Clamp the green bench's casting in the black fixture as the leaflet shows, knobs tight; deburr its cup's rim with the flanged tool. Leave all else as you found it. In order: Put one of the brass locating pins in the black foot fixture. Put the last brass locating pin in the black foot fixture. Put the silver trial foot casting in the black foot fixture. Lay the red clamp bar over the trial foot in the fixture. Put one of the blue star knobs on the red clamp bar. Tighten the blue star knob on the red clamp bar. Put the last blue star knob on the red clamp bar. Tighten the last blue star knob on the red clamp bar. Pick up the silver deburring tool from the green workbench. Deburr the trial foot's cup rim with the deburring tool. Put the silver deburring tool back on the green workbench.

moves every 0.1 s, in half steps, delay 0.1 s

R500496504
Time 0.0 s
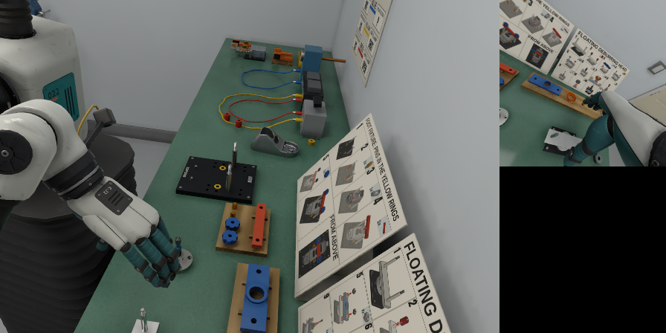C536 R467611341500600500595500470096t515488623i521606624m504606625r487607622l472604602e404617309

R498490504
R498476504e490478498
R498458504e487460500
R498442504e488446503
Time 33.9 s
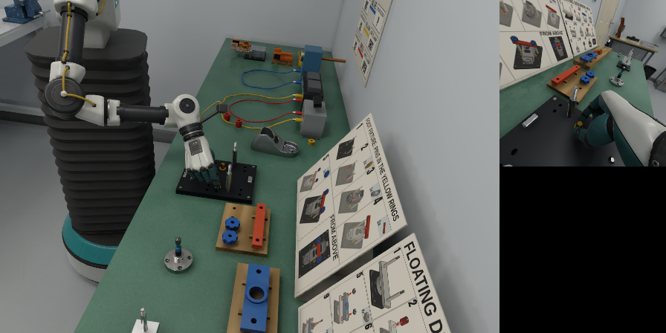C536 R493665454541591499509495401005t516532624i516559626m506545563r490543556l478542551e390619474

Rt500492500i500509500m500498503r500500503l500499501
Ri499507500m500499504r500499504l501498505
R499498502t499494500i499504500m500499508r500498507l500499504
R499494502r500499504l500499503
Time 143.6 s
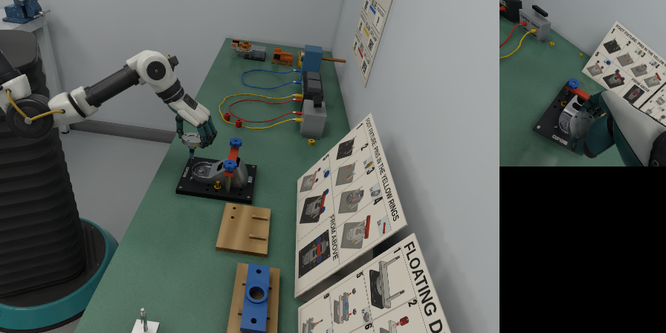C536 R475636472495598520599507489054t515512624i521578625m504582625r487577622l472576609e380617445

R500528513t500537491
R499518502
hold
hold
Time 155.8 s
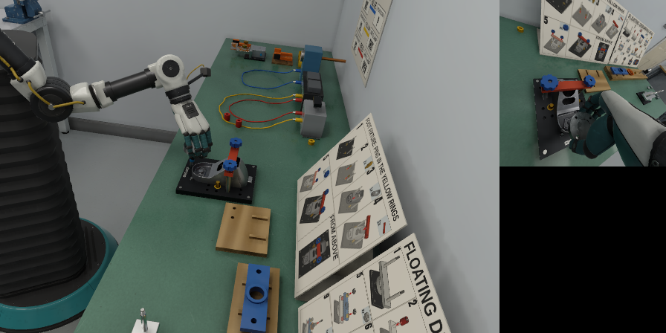C536 R477646470500599513567510426054t515511624i521577626m504581625r488576622l472576609e384616466

R498496499501488498500
R498496499499488497500
R496496498499488497500
hold
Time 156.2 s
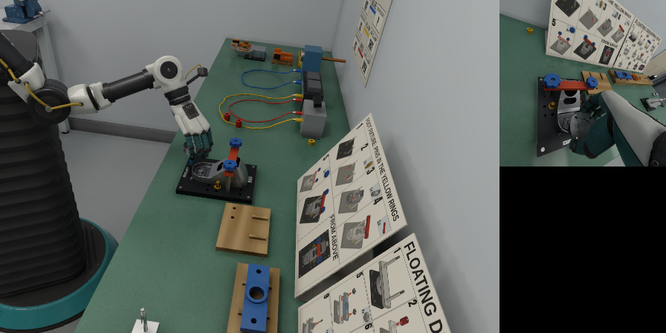C536 R477646469499599513572510431054t515511624i521577626m504581625r488576622l472576609e383617464

hold
hold
R501494498504496495500
R499494497509494491500
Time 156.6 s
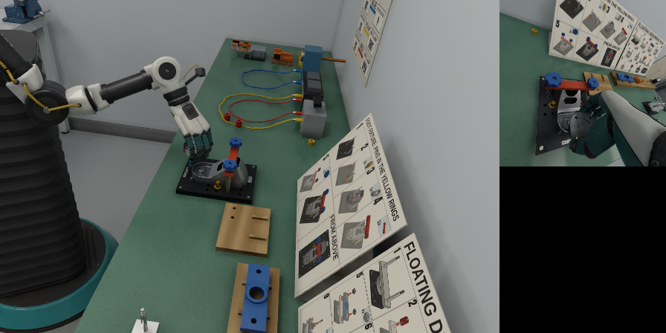C536 R477646469499599513574510433054t515511624i521577626m504581625r488576622l472576609e382617463

R497494496509492491500
R497494496503492495500
R499494497499490497500
R501494498499488497500
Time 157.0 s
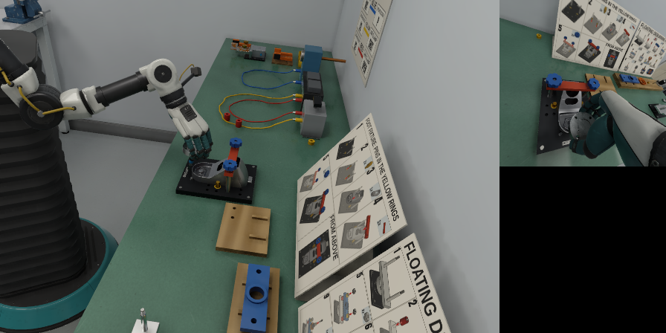C536 R476645468501599517577510437054t515511624i521577626m504581625r488576622l472576609e381618460

R500496500501488498500
R501496498501488498500
R501496498501490498500
R499496497499490497500
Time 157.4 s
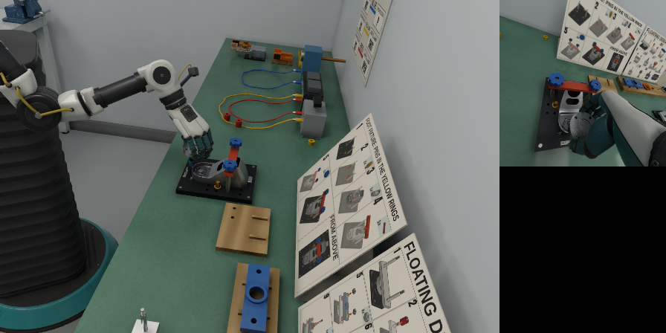C536 R476645468500598518582510444054t515511624i521577626m504581625r488576622l472576609e380618457

R500494500499488497500
R501494498499488497500
R501494498499488497500
R501496498499488497500
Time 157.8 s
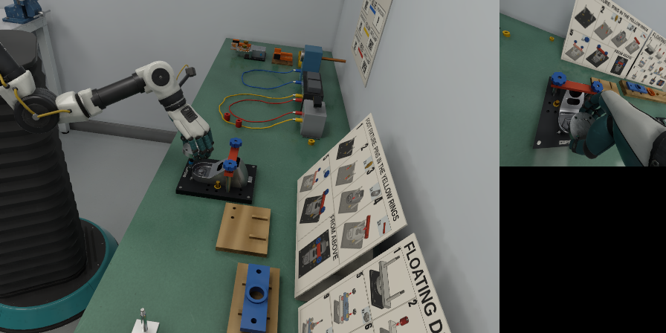C536 R476645467499598517586510450054t515511624i521577626m504581625r488576622l472576609e380618455

R501496498499488497500
R501496498501488498500
R501496498501486498500
R501496498499486497500
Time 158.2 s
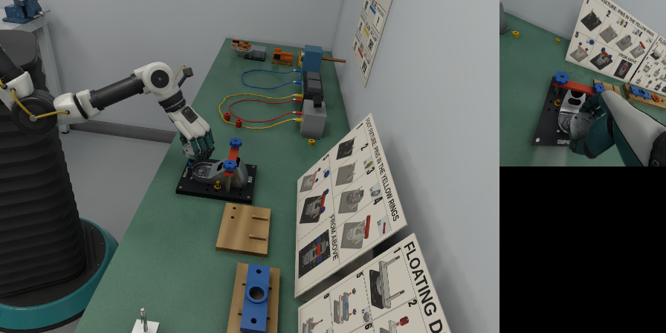C536 R476645467497598517589510456054t515511624i521577626m504581625r488576622l472576609e380618452

R501496498499486497500
R500496500499488497500
R500494500501488498500
R500496500501488498500
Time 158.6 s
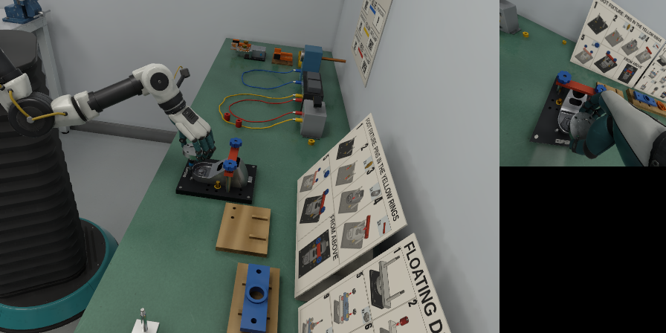C536 R476645466496599517593510464054t515511624i521577626m504581625r488576622l472576609e379618450

R501496498501488498500
R501496498499488497500t502538491
R501496498499488497500
R502496501501486498500
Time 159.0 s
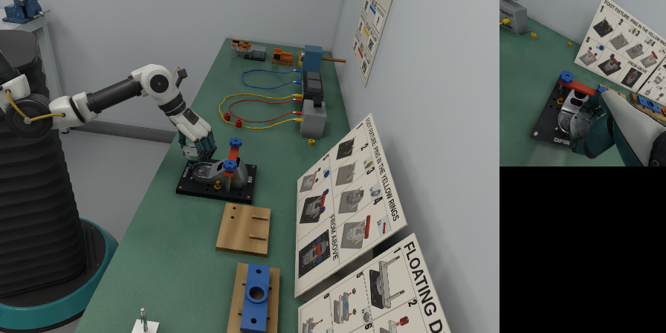C536 R476645466495599516595510472054t515511624i521577626m504581625r488576622l472576609e379618447

R502496501501486498500
R502494501501486498500
R501494498501488498500
R503496499501488498500
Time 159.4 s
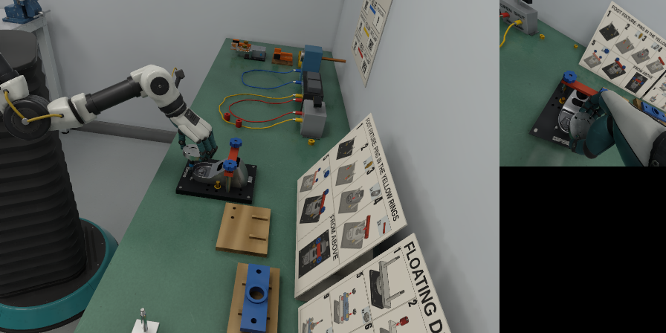C536 R476645465493598516598510481054t515511624i521577626m504581625r488576622l472576609e380617445

R502496501499488497500
R502496501499486497500
R500494500501486498500
R501494498501488498500
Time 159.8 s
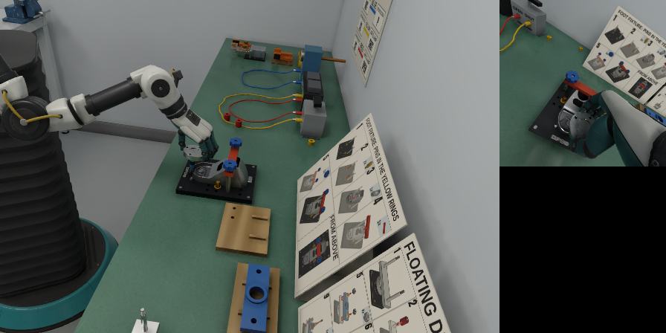C536 R477645465492599515599510489054t515511624i521577626m504581625r488576622l472576609e380616442

R502496501501488498500
R502496501501488498500
R502496501501488498500
R500496500501488498500
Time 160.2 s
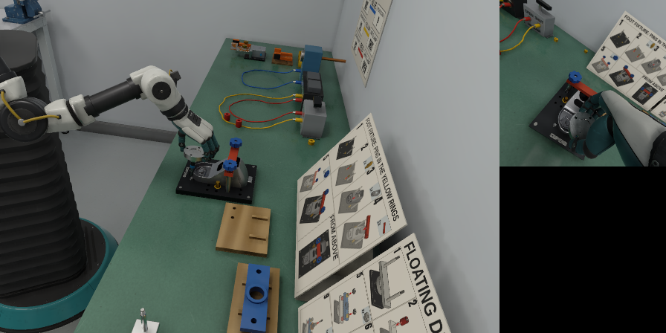C536 R477645464491598515599510496054t515511624i521577626m504581625r488576622l472576609e381615440

R502496501501486498500t500538491m501490498
R502496501501486498500
R502494501501488498500
R502494501501488498500
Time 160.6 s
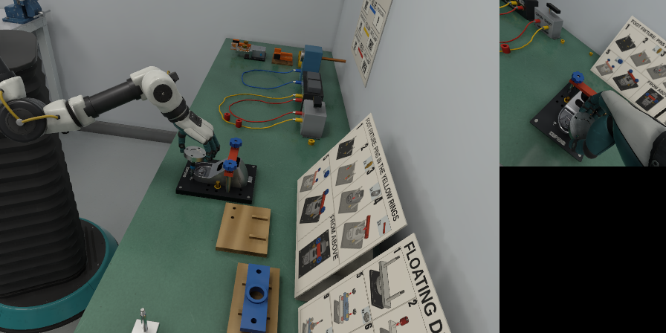C536 R477646464490598514599510505054t515511624i521577626m504581625r488576622l472576609e382614438

hold
hold
hold
R501496503501496498500
